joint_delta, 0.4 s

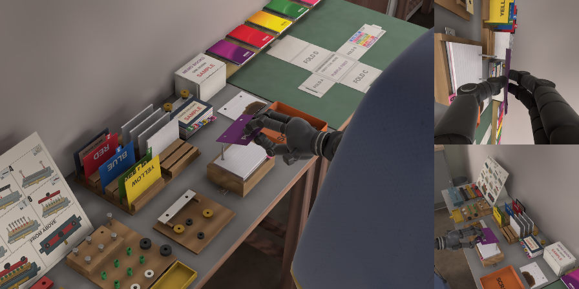R joints 25 55 -85 130 51 -34 28, 630 -142 965, 91 33 -26, 24 10 96, 0, tips 0 -9 175, 15 9 177, -15 9 178. Torso joints 844. Base. Camera -296 657 2028, 59 -44 -67, -59 -81 0

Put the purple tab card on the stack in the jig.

R483481504489531500492500t500526485i500480490m500478489 B500500500
